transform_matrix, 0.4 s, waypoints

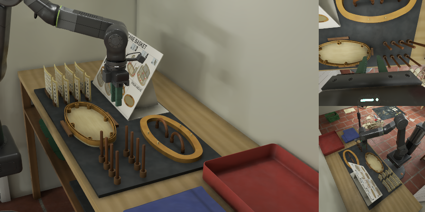R 476 -291 194, 0 1 -100, -2 -100 -1, 28. Base. Camera -58 -1510 824, 45 78 -44, 87 -49 4
matrix: 1.000 -0.024 -0.005 0.476 -0.024 -1.000 0.008 -0.291 -0.005 -0.008 -1.000 0.194; gripper: 0.028
base: 0.000 0.000 0.000

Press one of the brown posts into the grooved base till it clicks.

matrix: 1.000 -0.024 -0.004 0.488 -0.024 -1.000 0.001 -0.373 -0.004 -0.001 -1.000 0.172
